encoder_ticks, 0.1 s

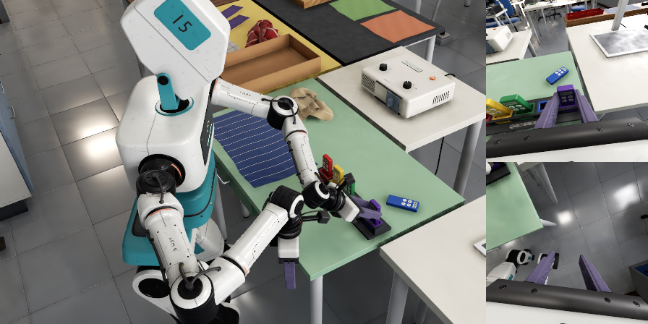R joints 80 69 -78 126 -91 95 -123, 358 -285 912, 0 0 -100, 0 -100 0, 62. L joints 74 -5 -102 68 30 -91 111, 607 14 825, 68 37 -63, 47 -88 0, 39. Torso joints 339. Base. Camera 384 -1109 1999, -10 75 -65, 99 6 -9
2961,2836,1166,3485,1015,3124,644,62,2886,1991,887,2820,2385,1014,3313,39,339,0,0,2048

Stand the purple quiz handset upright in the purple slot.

2961,2834,1166,3482,1015,3124,643,62,2884,1992,887,2810,2387,1024,3308,30,338,0,0,2048
